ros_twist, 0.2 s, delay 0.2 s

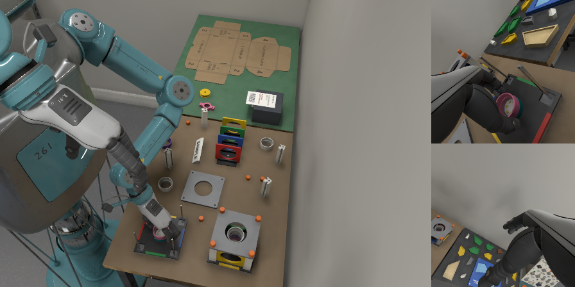R 413 -138 592, 0 0 -100, 100 0 0, 96, tips 15 -12 123, 21 106 124, 4 106 125. L 360 19 42, 0 2 -100, -99 17 0, 56, tips 15 -11 124, 21 -82 125, 4 -83 125. Base. Camera 663 -356 997, -23 61 -76, 92 39 3

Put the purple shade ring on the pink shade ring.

right_twist: {linear: {x: 0.000, y: 0.000, z: 0.000}, angular: {x: 0.00, y: 0.00, z: 0.00}}
right_gripper: {position: 0.096}
right_thumb: {thumb_x: 0.000, thumb_y: 0.000, thumb_z: 0.000}
right_index: {index_x: 0.000, index_y: 0.000, index_z: 0.000}
right_middle: {middle_x: 0.000, middle_y: 0.000, middle_z: 0.000}
left_twist: {linear: {x: -0.016, y: 0.027, z: 0.228}, angular: {x: -0.01, y: -0.01, z: -0.38}}
left_gripper: {position: 0.071}
left_thumb: {thumb_x: 0.000, thumb_y: 0.000, thumb_z: 0.000}
left_index: {index_x: 0.000, index_y: 0.000, index_z: 0.000}
left_middle: {middle_x: 0.000, middle_y: 0.000, middle_z: 0.000}
cmd_vel: {linear: {x: 0.000, y: 0.000}, angular: {z: 0.00}}
